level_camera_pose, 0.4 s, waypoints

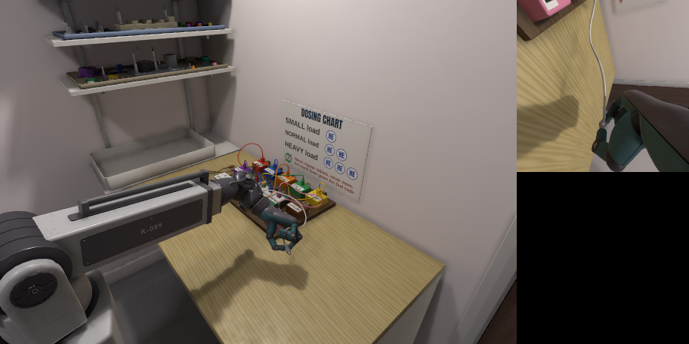R 67 595 592, 12 71 -69, 97 5 23, 0, tips 18 36 104, 19 59 104, 7 33 70, -8 29 64, -17 31 56. Base. Camera 693, -1 49 87, 100 3 0
R517649398512571431597505523000t500500500i500500500m500500500r500500500l500500500 B500500500

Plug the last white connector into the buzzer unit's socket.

R513625406509579440593515533000t502518487i504483489r500500499l500500501
